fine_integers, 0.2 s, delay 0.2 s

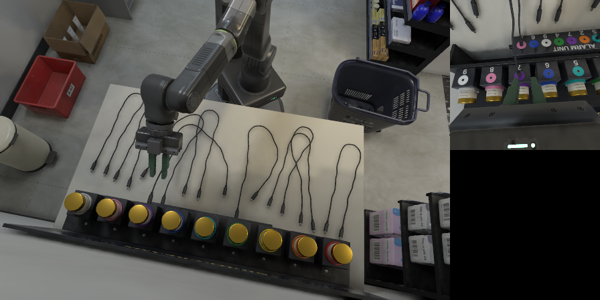R 412 -562 191, 56 -44 -70, 62 79 0, 21. Base. Camera 662 -495 882, -30 17 -94, 47 88 1
41248,-56179,19094,7752,22420,-3273,2120,0,0,0

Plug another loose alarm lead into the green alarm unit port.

40295,-48625,14383,7795,22402,-3166,2120,0,0,0
